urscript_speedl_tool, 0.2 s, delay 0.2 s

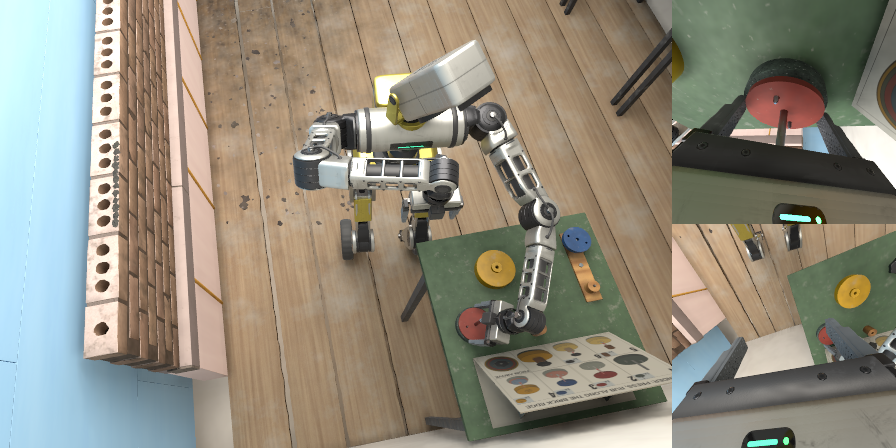R 199 1043 455, 0 100 0, 100 0 6, 110. L 376 1363 239, -40 91 11, -26 0 -96, 99. Base. Camera 1401, -3 92 38, 100 3 0

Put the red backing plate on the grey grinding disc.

speedl(in_tool([0.000, 0.000, 0.000, 0.00, 0.00, 0.00]), a=5) # right
rq_move(0) # right
speedl(in_tool([0.000, 0.000, 0.000, -0.01, -0.01, 0.01]), a=5) # left
rq_move(49) # left
set_base([0.000, 0.000, 0.00])
